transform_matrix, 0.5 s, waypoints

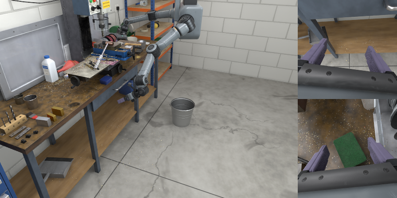R 656 -292 869, 18 68 -71, 97 -26 0, 94. L 542 553 708, 78 -28 -56, -47 -86 -22, 94. Base. Camera 313 2074 1639, 1 -86 -52, -100 -2 0
right matrix: 0.184 0.966 0.183 0.656 0.682 -0.260 0.684 -0.292 0.708 -0.001 -0.706 0.869; gripper: 0.094
left matrix: 0.417 -0.466 0.780 0.542 -0.432 -0.857 -0.281 0.553 0.799 -0.220 -0.559 0.708; gripper: 0.094
base: 0.000 0.000 0.000

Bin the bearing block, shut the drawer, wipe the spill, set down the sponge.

right matrix: 0.184 0.965 0.185 0.658 0.682 -0.261 0.683 -0.286 0.708 0.001 -0.707 0.830
left matrix: 0.417 -0.467 0.779 0.542 -0.432 -0.857 -0.282 0.553 0.799 -0.219 -0.559 0.708
base: 0.000 0.000 -0.001
